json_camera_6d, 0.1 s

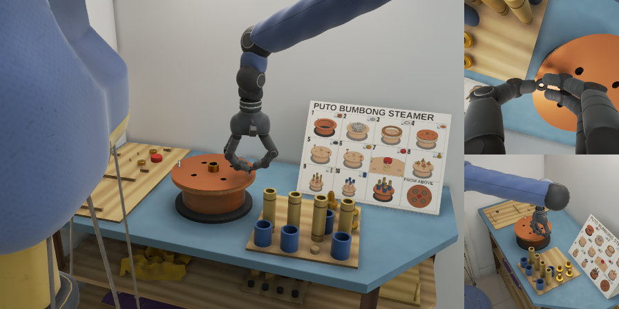R 51 40 1306, 0 92 40, -100 0 0, 10, tips 0 -20 159, 15 11 160, -15 16 160. Base. Camera 696, 0 -92 -40
{"arm": {"position": [0.051, 0.040, 1.306], "rotation": [-0.001, 0.398, -0.917, -1.000, 0.003, 0.003], "gripper": 0.010, "thumb": [0.000, -0.020, 0.159], "index": [0.015, 0.011, 0.160], "middle": [-0.015, 0.016, 0.160]}, "base": [0.000, 0.000, 0.000]}

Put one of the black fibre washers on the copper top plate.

{"arm": {"position": [0.051, 0.043, 1.308], "rotation": [-0.001, 0.398, -0.917, -1.000, 0.003, 0.003], "gripper": 0.000, "thumb": [0.000, -0.018, 0.158], "index": [0.015, 0.009, 0.159], "middle": [-0.015, 0.013, 0.159]}, "base": [0.000, 0.000, 0.000]}
